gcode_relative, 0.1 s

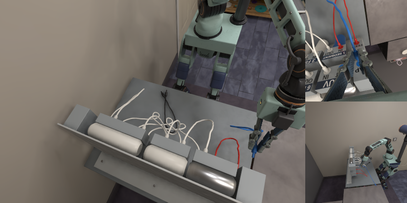R 631 304 373, 37 0 -93, -1 100 0, 12. Base. Camera 858 149 948, -38 -30 -87, -40 90 -14

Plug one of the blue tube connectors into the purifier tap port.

G91 G1 X8.5 Y0.1 Z-7.4 A0.0 B0.0 C0.0 S0.4
